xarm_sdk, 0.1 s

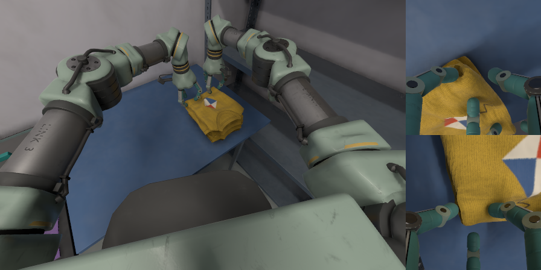R 681 -183 98, 0 0 -100, 9 100 0, 44, tips 0 -30 146, 26 15 146, -26 15 147. L 621 -57 98, 4 -10 -99, 91 42 -1, 44, tips 0 30 147, 26 -15 147, -26 -15 147. Base. Head -12 54. Camera 99 -16 551, 56 -12 -82, -20 -98 0
right.set_servo_cartesian([681.0, -183.2, 98.5, -180.0, 0.0, 174.9])
right.set_gripper_position(262)
right.move_thumb(0.0, -30.0, 146.4)
right.move_index(25.8, 14.8, 146.5)
right.move_middle(-25.9, 15.1, 146.6)
left.set_servo_cartesian([621.2, -57.3, 97.6, -179.7, 6.1, 114.8])
left.set_gripper_position(265)
left.move_thumb(0.0, 29.9, 146.8)
left.move_index(26.2, -15.1, 146.8)
left.move_middle(-26.3, -15.3, 146.6)
base.move(0.0, 0.0, 0.0)
head.move(-11.6, 54.4)

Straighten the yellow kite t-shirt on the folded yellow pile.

right.set_servo_cartesian([690.3, -178.3, 99.9, -181.7, 2.6, 174.8])
right.set_gripper_position(261)
right.move_thumb(0.0, -30.1, 146.4)
right.move_index(25.9, 14.4, 146.4)
right.move_middle(-26.0, 15.2, 146.5)
left.set_servo_cartesian([631.4, -52.5, 99.1, -182.8, 5.9, 114.4])
left.move_thumb(0.0, 30.0, 146.8)
left.move_index(25.8, -15.2, 146.7)
left.move_middle(-26.5, -15.3, 146.5)
base.move(0.0, -0.1, 0.0)
head.move(-11.7, 54.4)
